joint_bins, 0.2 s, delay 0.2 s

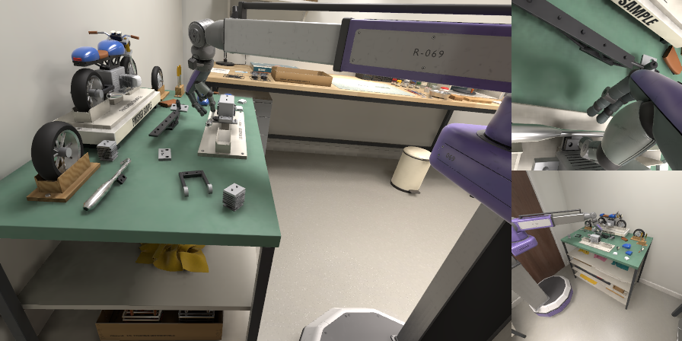R joints 38 87 275 -11 -75 -10, 638 -498 938, -50 2 -87, 75 -49 -44, 27, tips 15 26 122, 23 68 123, 6 68 123, -9 31 79, -18 32 70. Torso joints 701. Base. Camera 566 376 1201, -11 -87 -48, -99 7 11

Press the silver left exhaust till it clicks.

128 125 129 128 131 129 74 128 128 128 128 128 128 128 128 128 128 128 128 128 128 128 128 128 128 128
